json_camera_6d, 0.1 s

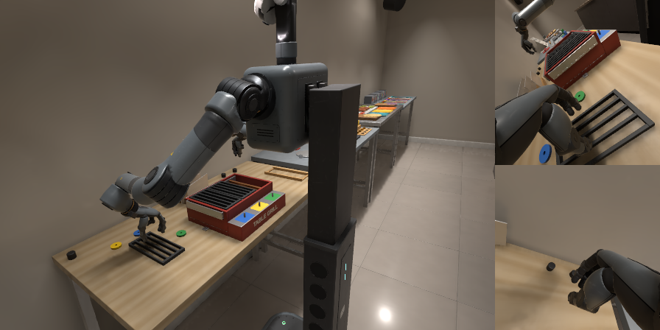R -56 -65 1659, 6 94 33, -48 -27 84, 17, tips 17 30 123, 25 64 125, 6 63 124, -13 40 66. L -366 265 1069, 6 94 33, -59 30 -75, 56, tips 17 -10 124, 27 -83 125, 6 -83 125, -13 -40 67. Base. Camera 656, -6 -94 -33
{"right": {"position": [-0.056, -0.065, 1.659], "rotation": [-0.875, 0.210, -0.437, -0.481, -0.265, 0.836], "gripper": 0.017, "thumb": [0.017, 0.030, 0.123], "index": [0.025, 0.064, 0.125], "middle": [0.006, 0.063, 0.124], "ring": [-0.013, 0.040, 0.066]}, "left": {"position": [-0.366, 0.265, 1.069], "rotation": [0.805, 0.152, -0.573, -0.590, 0.302, -0.749], "gripper": 0.056, "thumb": [0.017, -0.010, 0.124], "index": [0.027, -0.083, 0.125], "middle": [0.006, -0.083, 0.125], "ring": [-0.013, -0.040, 0.067]}, "base": [0.000, 0.000, 0.000]}

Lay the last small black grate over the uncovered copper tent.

{"right": {"position": [-0.055, -0.066, 1.659], "rotation": [-0.875, 0.209, -0.437, -0.481, -0.265, 0.836], "gripper": 0.016, "thumb": [0.017, 0.031, 0.124], "index": [0.025, 0.064, 0.125], "middle": [0.006, 0.064, 0.124], "ring": [-0.013, 0.040, 0.066]}, "left": {"position": [-0.366, 0.267, 1.069], "rotation": [0.805, 0.155, -0.572, -0.590, 0.298, -0.750], "gripper": 0.056, "thumb": [0.017, -0.011, 0.124], "index": [0.027, -0.083, 0.125], "middle": [0.006, -0.083, 0.125], "ring": [-0.013, -0.040, 0.066]}, "base": [0.000, 0.000, 0.000]}
